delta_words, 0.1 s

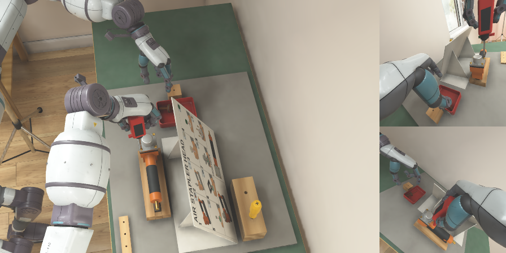R -134 1149 672, -1 100 2, 93 0 37, 35, tips 22 29 153, 30 84 155, 6 85 154. L -87 1274 903, 5 94 -35, -81 24 53, 48, tips 22 -11 153, 22 -104 155, 9 -54 93. Base. Camera 1465, 2 87 50, 100 -2 0

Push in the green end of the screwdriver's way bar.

R right 2 down 9 near 1 tipaway 0 close 15t504538487i500475492m500488496 L right 1 down 1 tipaway 0 close 1t500501500i500500500m500500500 B500500500
